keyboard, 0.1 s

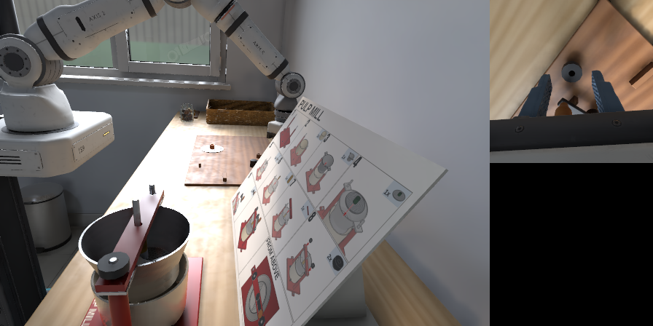R 128 292 808, -1 100 1, -67 0 -74, 48. Base. Camera 1202, 2 36 93, 100 -6 0

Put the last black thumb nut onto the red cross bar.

> f7 s1 x7
